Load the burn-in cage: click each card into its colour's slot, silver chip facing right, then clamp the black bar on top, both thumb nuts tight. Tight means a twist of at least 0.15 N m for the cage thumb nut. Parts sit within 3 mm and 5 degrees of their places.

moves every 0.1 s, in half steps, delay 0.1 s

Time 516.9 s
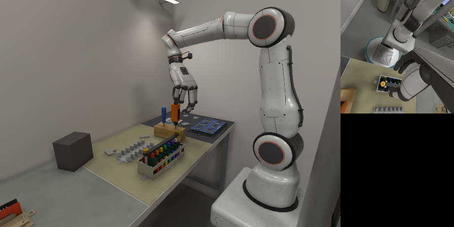C517 R514553459481596521555528421061t521525676i534607678m509607678r486557594l469556585e573480393

hold
hold
hold
hold
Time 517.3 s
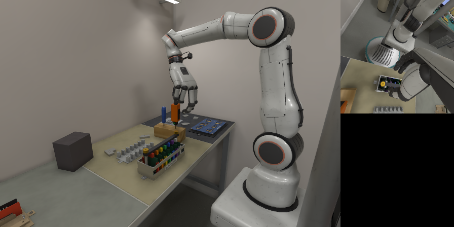C517 R514553459481596521555528421061t521525676i534607678m509607678r486557594l469556585e573480393

done
